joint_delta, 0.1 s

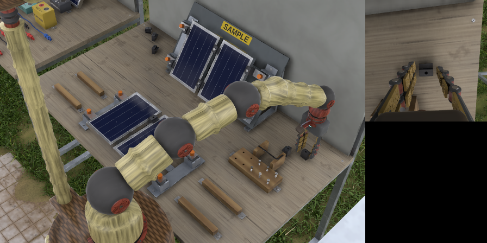R joints 9 67 6 49 0 58 -6, 831 -121 46, -1 0 -100, -6 -100 0, 44. Torso joints 319. Base. Camera -321 -697 1475, 46 51 -73, 75 -67 0

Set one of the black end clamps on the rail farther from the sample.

R500500502502500496500500 B500500500
